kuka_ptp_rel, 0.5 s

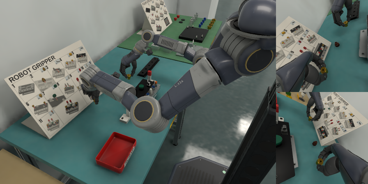R joints -2 33 -2 68 25 -71 -40, 593 -93 74, 0 0 -100, 74 68 0, 17, tips 16 31 125, 24 64 126, 7 63 125, -10 42 56, -22 41 51. L joints 34 55 -69 56 69 -53 -34, 631 171 77, 0 0 -100, -73 69 0, 17, tips 14 -29 124, 24 -62 126, 6 -61 125, -10 -42 57, -22 -41 51. Torso joints 673. Base. Camera 125 748 701, 35 -71 -62, -90 -44 1

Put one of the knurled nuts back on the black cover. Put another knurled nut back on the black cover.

R: PTP_REL {A1 -0.77, A2 -8.27, A3 -0.95, A4 24.05, A5 -2.05, A6 -13.83, A7 8.03}
R: GRIP(2.1)
R: SET_ring({ring_x -0.9, ring_y 1.7, ring_z -0.6})
R: SET_little({little_x -0.3, little_y 0.9, little_z 0.4})
L: PTP_REL {A1 9.12, A2 -2.24, A3 -5.20, A4 26.49, A5 -10.46, A6 -8.46, A7 19.83}
L: GRIP(1.9)
L: SET_thumb({thumb_x 0.8, thumb_y -2.3, thumb_z -0.2})
L: SET_index({index_x -0.7, index_y 1.4, index_z -0.9})
L: SET_middle({middle_x 0.0, middle_y 1.0, middle_z 0.0})
L: SET_ring({ring_x 0.4, ring_y -1.7, ring_z -0.8})
SET_torso({t1 -1.1})
